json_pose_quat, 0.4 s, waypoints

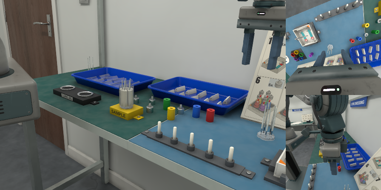R 614 -352 201, 0 1 -100, -5 100 1, 52. Base. Camera 71 -678 304, 53 79 -31, 83 -56 2
{"arm": {"position": [0.614, -0.352, 0.201], "rotation": [0.000, 0.026, -1.000, -0.004], "gripper": 0.052}, "base": [0.000, 0.000, 0.000]}

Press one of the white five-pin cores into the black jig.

{"arm": {"position": [0.664, -0.385, 0.120], "rotation": [-0.001, 0.035, -0.999, -0.001]}}
